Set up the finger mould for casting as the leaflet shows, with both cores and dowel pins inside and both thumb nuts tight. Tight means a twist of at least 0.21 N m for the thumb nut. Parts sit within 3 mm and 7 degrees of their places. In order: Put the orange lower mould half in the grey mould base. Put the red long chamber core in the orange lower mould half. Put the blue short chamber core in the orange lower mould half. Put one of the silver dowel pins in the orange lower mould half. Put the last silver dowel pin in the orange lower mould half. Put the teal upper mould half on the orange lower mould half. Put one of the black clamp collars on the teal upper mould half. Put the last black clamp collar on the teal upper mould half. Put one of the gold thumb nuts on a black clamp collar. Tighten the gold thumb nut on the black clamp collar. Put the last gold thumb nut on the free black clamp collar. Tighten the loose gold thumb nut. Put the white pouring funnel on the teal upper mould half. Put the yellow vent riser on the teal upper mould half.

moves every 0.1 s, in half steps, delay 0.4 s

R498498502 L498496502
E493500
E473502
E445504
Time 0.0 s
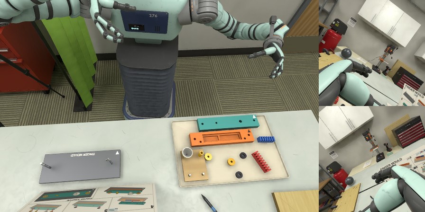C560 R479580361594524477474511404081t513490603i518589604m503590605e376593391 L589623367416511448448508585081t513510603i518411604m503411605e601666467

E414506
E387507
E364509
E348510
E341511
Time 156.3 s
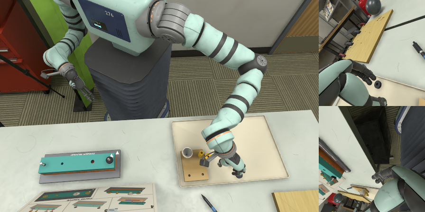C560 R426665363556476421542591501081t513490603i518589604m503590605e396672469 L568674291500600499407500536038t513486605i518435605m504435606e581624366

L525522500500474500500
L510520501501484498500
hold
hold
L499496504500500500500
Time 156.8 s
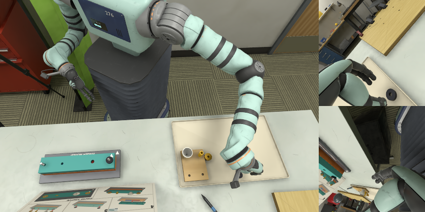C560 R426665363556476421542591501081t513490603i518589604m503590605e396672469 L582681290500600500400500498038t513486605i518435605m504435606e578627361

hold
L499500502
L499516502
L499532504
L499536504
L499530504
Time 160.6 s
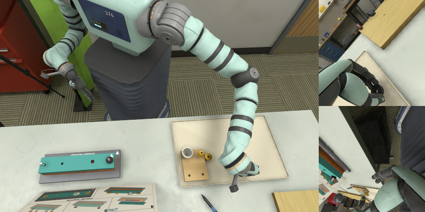C560 R426665363556475421542591501081t513490603i518589604m503590605e396672469 L583687290500600500400500495018t512479605i517448606m503447606e577630361

L484480503500508500500
L467464504500516500500
L442460503500522500500
L418464504500526500500t500489497i500506498
L401470505500530500500t500487497m501505498
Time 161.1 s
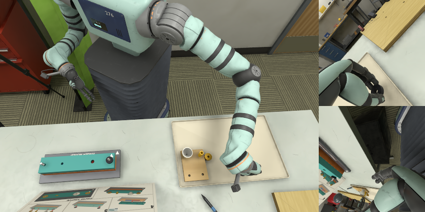C560 R426665363556476421542591501081t513490603i518589604m503590605e396672469 L583685290500600500400500495018t512479605i518448605m503448606e578628361

L395476504502534501500i499507498m501506498
L393478504501536503500e487502475
L391480503501538503500e482508471
L391482505500542500500e479512468
L391484505500546500500e476516466
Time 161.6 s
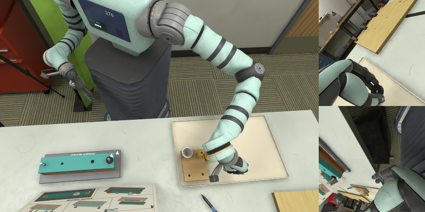C560 R426665363556475421542591501081t513490603i518589604m503590605e396672469 L562676291501600500402501520018t512479605i518449605m503448606e578625358

L389484504501550503500e471522467
L389484504501552503500e467528468
L391488505499554502500e463532471
L391488503499556502500e461534472
L393486504501558503500
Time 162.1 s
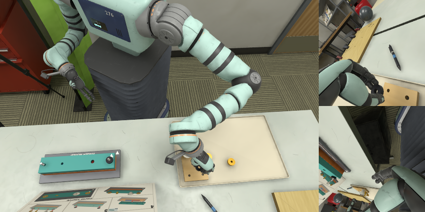C560 R426665363556476421542591501081t513490603i518589604m503590605e396672469 L533672292502600500418501557018t512479605i517449605m504448606e571628349

L395488504501558503500
L395490504499558502500
L397490505499558502500
L397490505499558502500
L397490505499558502500
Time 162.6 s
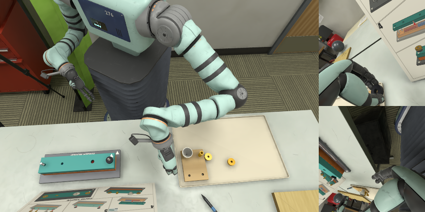C560 R426665363556476421542591501081t513490603i518589604m503590605e396672469 L503669292501600500457500590018t512479605i517449605m504448606e560636341

L395492504499558502500
L393492504499558502500
L391492503499556502500
L389492504499556502500
L389492504499554502500
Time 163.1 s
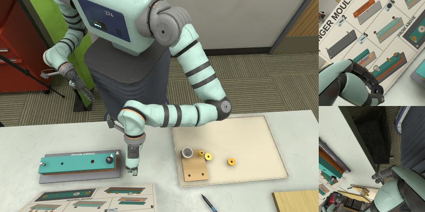C560 R426665363556476421542591501081t513490603i518589604m503590605e396672469 L475668293502600500511500599018t512479605i517449605m504448606e547641332

L389492504499550502500
L391494505499546502500
L391496505499544502500
L389496504499540504500
L391496505499538504500
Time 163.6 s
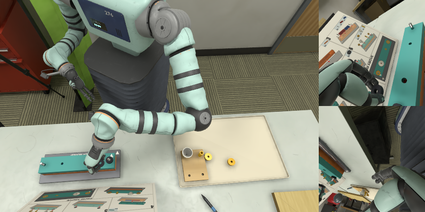C560 R426665363556476421542591501081t513490603i518589604m503590605e396672469 L445667294502600499558500581018t512479605i517449605m504448606e528642324

L394500506499534502500
L399502504499530502500
L414504505499528502500
L433508505499524502500t502487497i500506498m500507497
L459516503497516503500
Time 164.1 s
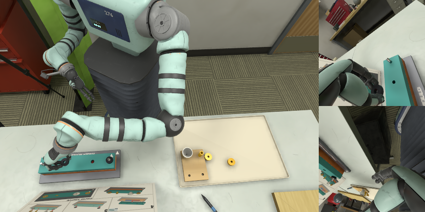C560 R426665363556475421542591501081t513490603i518589604m503590605e396671469 L416667295501600499585500553018t512479605i517449605m504448606e504639320

L483520501497508503500
L497512501499504502500
Lt500491498i500504499m500505498
hold
hold
